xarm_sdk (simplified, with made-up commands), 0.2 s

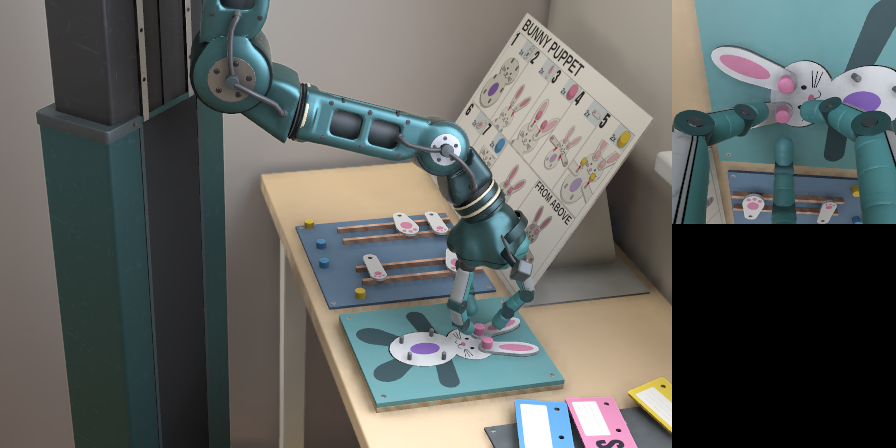R 309 136 39, 0 0 -100, -95 -32 0, 33, tips 0 -24 152, 22 12 152, -22 12 152. Base. Camera 722 -1007 831, -42 77 -48, 87 49 3
arm.set_servo_cartesian([309.2, 136.0, 39.4, -180.0, 0.0, -71.6])
arm.set_gripper_position(188)
arm.move_thumb(0.0, -24.1, 152.2)
arm.move_index(21.6, 12.5, 152.1)
arm.move_middle(-21.6, 12.5, 152.4)
base.move(0.0, 0.0, 0.0)

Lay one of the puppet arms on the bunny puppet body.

arm.set_servo_cartesian([306.8, 139.5, 49.3, -180.0, 0.0, -70.6])
arm.set_gripper_position(182)
arm.move_thumb(0.0, -23.6, 152.2)
arm.move_index(20.6, 12.5, 152.1)
arm.move_middle(-20.6, 12.5, 152.4)
base.move(-0.1, 0.0, 0.0)
